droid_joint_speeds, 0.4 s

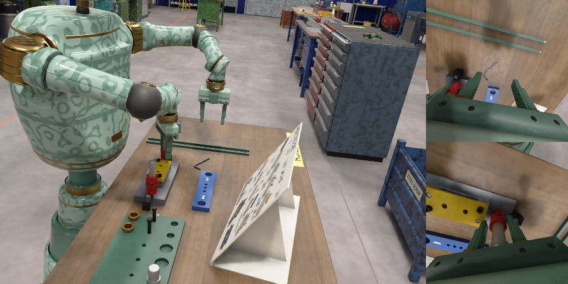R joints 83 -8 -107 98 104 -92 92, 277 101 74, 0 -1 -100, -70 72 0, 42. L joints 94 62 -100 122 114 -97 14, 382 269 164, 1 -1 -100, 97 25 0, 66. Torso joints 421. Base. Camera 786 -957 663, -28 87 -42, 94 34 9

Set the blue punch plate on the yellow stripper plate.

[0.09, 0.00, 0.04, 0.05, 0.09, -0.03, 0.03, 0.62, 0.00, 0.00, 0.00, 0.00, 0.00, 0.00, 0.00, 0.40, 0.000, 0.000, 0.000, 0.000]
